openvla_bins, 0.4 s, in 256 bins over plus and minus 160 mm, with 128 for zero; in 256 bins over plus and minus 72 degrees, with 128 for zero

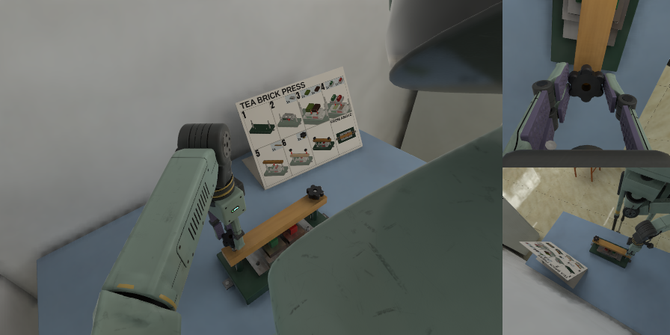R -44 147 592, 12 75 66, 68 42 -60, 40. Base. Camera 665, -12 -75 -65

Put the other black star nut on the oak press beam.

129 134 134 128 128 128 57 128 128 128
